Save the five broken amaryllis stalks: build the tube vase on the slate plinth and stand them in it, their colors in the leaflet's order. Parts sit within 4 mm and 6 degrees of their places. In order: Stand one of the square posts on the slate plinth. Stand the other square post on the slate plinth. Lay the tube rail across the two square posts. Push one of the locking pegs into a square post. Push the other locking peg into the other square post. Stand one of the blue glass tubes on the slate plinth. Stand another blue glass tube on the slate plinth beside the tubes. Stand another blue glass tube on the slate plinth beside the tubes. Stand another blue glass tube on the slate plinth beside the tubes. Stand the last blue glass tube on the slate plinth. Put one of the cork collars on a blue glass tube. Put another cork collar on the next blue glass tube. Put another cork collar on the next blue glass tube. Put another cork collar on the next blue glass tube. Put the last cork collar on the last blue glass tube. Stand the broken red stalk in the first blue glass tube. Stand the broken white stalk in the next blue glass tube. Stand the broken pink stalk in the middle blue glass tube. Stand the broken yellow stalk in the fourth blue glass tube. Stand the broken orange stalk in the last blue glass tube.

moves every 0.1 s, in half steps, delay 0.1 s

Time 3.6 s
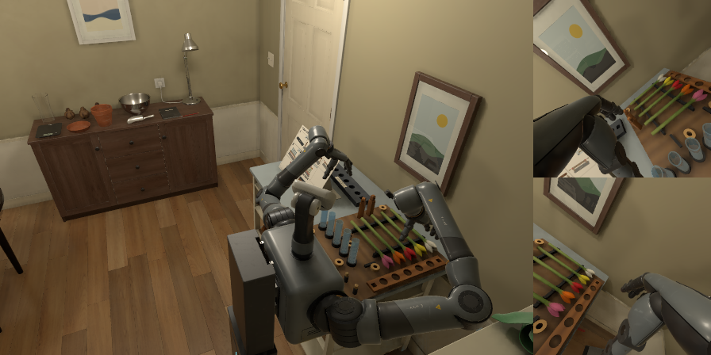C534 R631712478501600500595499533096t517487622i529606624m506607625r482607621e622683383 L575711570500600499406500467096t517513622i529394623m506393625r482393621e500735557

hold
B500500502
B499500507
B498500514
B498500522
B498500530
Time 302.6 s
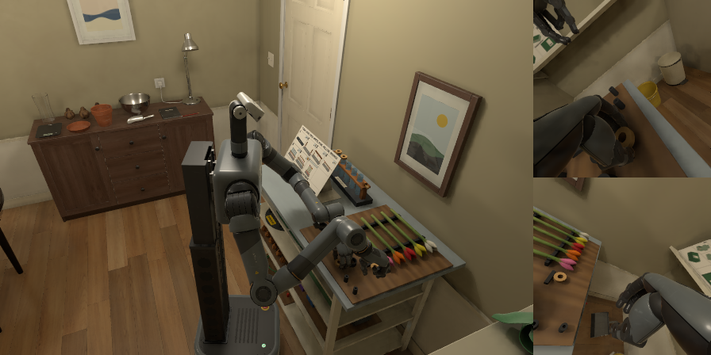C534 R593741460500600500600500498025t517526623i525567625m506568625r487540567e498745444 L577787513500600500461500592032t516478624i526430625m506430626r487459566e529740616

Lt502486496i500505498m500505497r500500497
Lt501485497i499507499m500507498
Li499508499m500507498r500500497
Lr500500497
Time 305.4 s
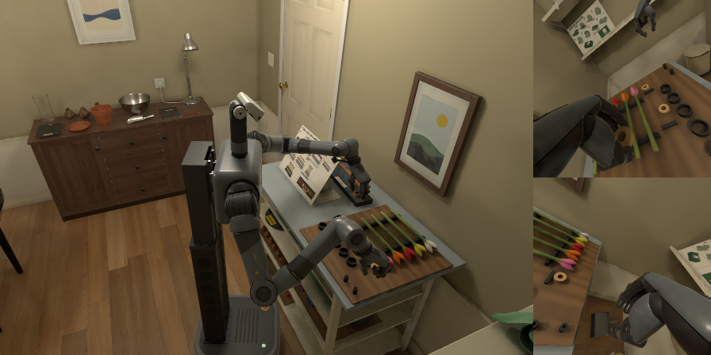C534 R593741460500600500600500498025t517526623i525567625m506568625r487540567e498745444 L605743583499600499442500582030t516476623i526429625m506430624r486457556e520718649

L524498609502492501500
L520500609500492500500
L516500608500490500500
L514500609503490499500
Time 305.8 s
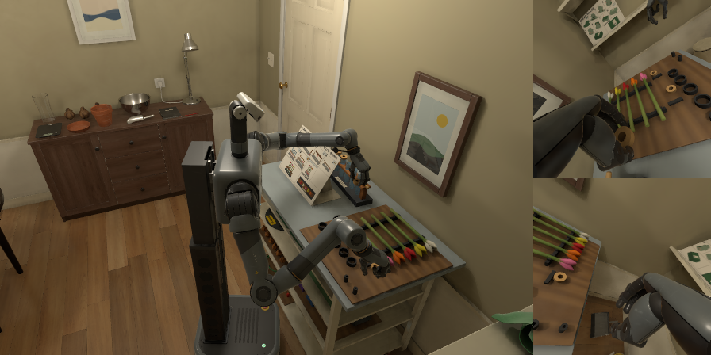C534 R593741460500600500600500498025t517526623i525567625m506568625r487540567e498745444 L609743607499600499437500578030t516476623i526429625m506430624r486457556e515715654

L511500610503490499500
L507500609500490500500
L507498611500492500500
L505500610500492500500
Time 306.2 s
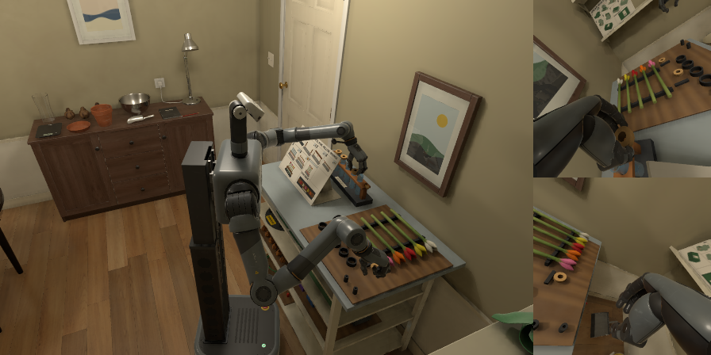C534 R593741460500600500600500498025t517526623i525567625m506568625r487540567e498745444 L612743631500600499431500573030t516476623i526429625m506430624r486457556e511712658

L505500610502490501500
L505500610502490501500e502478505
L506502606500492500500
L505508598500492500500
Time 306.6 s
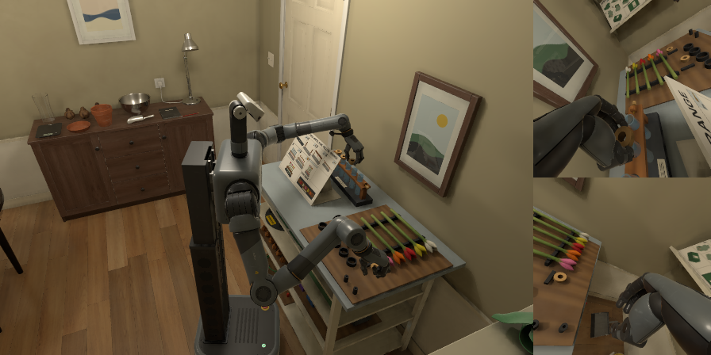C534 R593740460500600500600500498025t517526623i525567625m506568625r487540567e498745444 L612743655500600500427500568030t516476623i526429625m506430624r486457556e510708659

L504520572502494501500
L503532539
L502528513503498499500
L499514502
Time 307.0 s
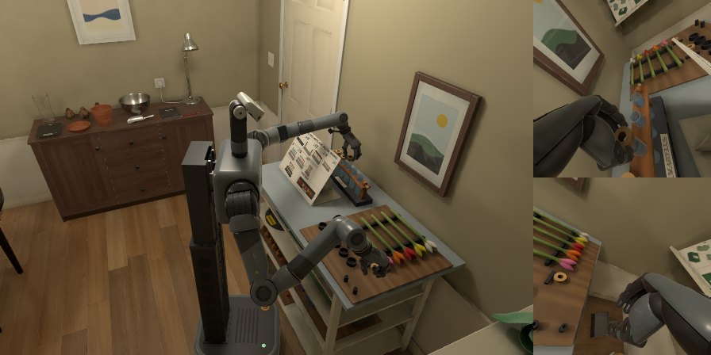C534 R593741460500600500600500498025t517526623i525567625m506568625r487540567e497745444 L613748668499600499425500566030t516476623i526429625m506430624r486457556e514707658

hold
hold
hold
hold
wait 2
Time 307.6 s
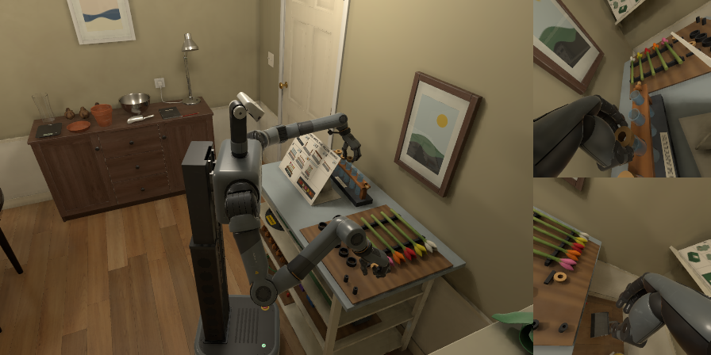C534 R593741460500600500600500498025t517526623i525567625m506568625r487540567e497745444 L613749668500600500424500565030t516476623i526429625m506430624r486457556e513708658

L498504499497500501500
L497510501495500502500
L497510503492500504500
L497510503492500504500
L499508502
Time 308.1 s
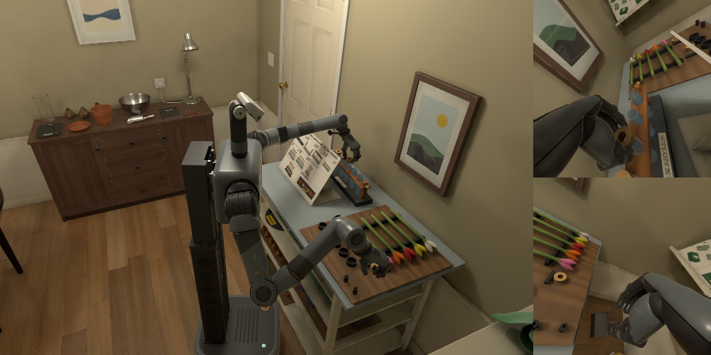C534 R593741460500600500600500498025t517526623i525567625m506568625r487540567e497745444 L612751668498600497424501565030t516476623i526429625m506430624r486457556e515708657

L502508501
L503506499
L503508499
L500508500
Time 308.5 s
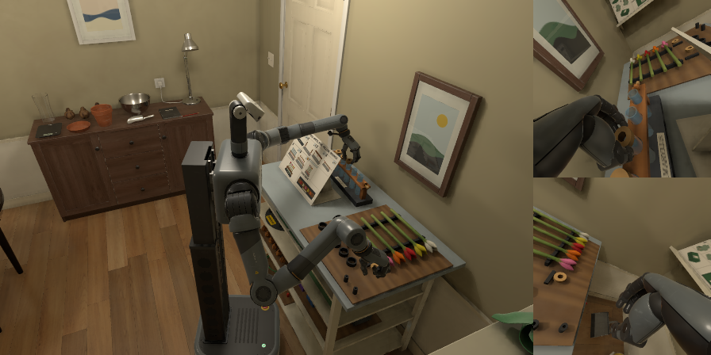C534 R593741460500600500600500498025t517526623i525567625m506568625r487540567e497745444 L613753668497600495424501565030t516476623i526429625m506430624r486457556e516709656

L500508500
hold
hold
hold
